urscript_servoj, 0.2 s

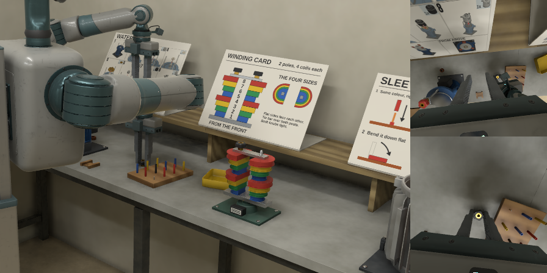R joints 84 -19 -102 67 -91 79 -115, 522 257 19, 0 0 -100, 36 -93 0, 30. L joints 99 58 -83 98 97 -104 -121, 591 394 263, 0 0 -100, 30 -96 0, 42. Torso joints 678. Base. Camera -483 -1405 707, 58 76 -29, 80 -60 5
servoj([1.4691, -0.3244, -1.7746, 1.1677, -1.5953, 1.3752, -2.0099]) # right
rq_move(196) # right
servoj([1.7343, 1.0080, -1.4473, 1.7187, 1.6947, -1.8141, -2.1111]) # left
rq_move(172) # left
set_torso([0.678])
set_base([0.000, 0.000, 0.0000])

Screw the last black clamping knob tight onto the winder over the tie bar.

servoj([1.4872, -0.3184, -1.7621, 1.1836, -1.5848, 1.3873, -2.0035]) # right
rq_move(255) # right
set_base([0.000, 0.000, 0.0003])
